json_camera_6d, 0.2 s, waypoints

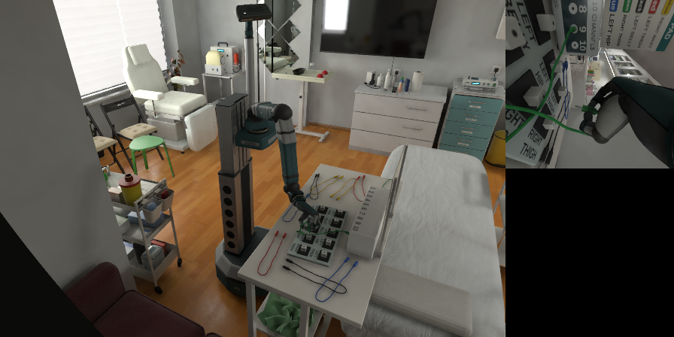R 247 280 1446, -21 90 -39, 83 -5 -56, 0, tips 18 36 106, 19 57 107, 6 45 63. Base. Camera 1915, -3 -87 -49
{"arm": {"position": [0.247, 0.280, 1.446], "rotation": [0.522, 0.442, 0.730, 0.827, -0.052, -0.559], "gripper": 0.000, "thumb": [0.018, 0.036, 0.106], "index": [0.019, 0.057, 0.107], "middle": [0.006, 0.045, 0.063]}, "base": [0.000, 0.000, 0.000]}

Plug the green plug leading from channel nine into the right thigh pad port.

{"arm": {"position": [0.227, 0.301, 1.425], "rotation": [0.406, 0.558, 0.724, 0.871, 0.002, -0.491], "gripper": 0.000, "thumb": [0.019, 0.047, 0.100], "index": [0.021, 0.047, 0.101], "middle": [0.006, 0.045, 0.064]}, "base": [0.000, 0.000, 0.000]}
